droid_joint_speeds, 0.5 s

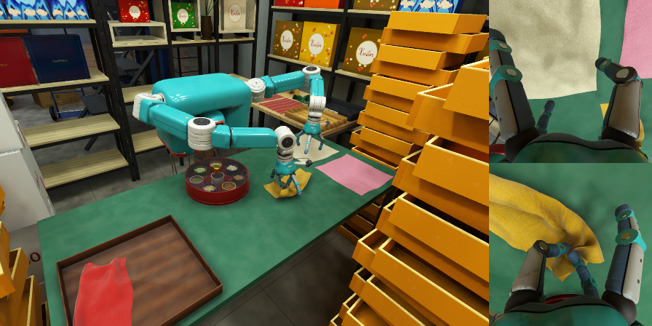R joints 95 8 -75 53 -91 79 -25, 526 83 36, 6 13 -99, -1 -99 -13, 0, tips 0 -11 120, 80 0 119, 0 2 120, -81 0 119. L joints 71 94 -68 124 -83 80 80, 372 383 63, -1 0 -100, 84 55 -1, 89, tips 0 54 123, 97 0 108, 0 -48 123, -96 0 108. Torso joints 323. Base. Camera 1097 -560 648, -68 52 -52, 59 81 4

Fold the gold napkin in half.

[-0.02, 0.07, 0.03, 0.05, -0.09, -0.22, 0.17, 1.00, 0.000, 0.000, 0.000, -0.005, 0.000, 0.002, 0.000, 0.000, 0.000, 0.007, 0.000, 0.003, 0.17, -0.38, -0.06, -0.17, -0.06, 0.11, -0.21, 0.52, 0.000, -0.027, 0.000, 0.000, 0.000, 0.000, 0.000, 0.022, 0.000, 0.000, 0.000, 0.000, 0.005, 0.000, 0.000, 0.000]
